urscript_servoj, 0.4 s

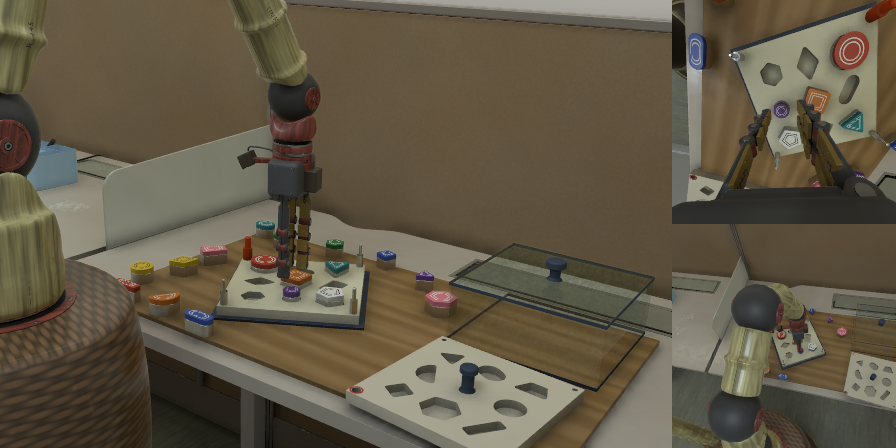R joints -16 14 37 96 1 32 69, 529 145 96, 0 1 -100, 80 60 0, 41. Torso joints 197. Base. Camera -144 -891 564, 57 76 -31, 81 -58 4
servoj([-0.2785, 0.2520, 0.6477, 1.6724, 0.0107, 0.5633, 1.2008])
rq_move(175)
set_torso([0.197])
set_base([0.000, 0.000, 0.0000])

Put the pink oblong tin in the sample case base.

servoj([-0.4305, 0.2917, 0.6144, 1.6095, 0.0033, 0.6206, 1.1274])
rq_move(170)
set_base([0.000, 0.000, -0.0002])
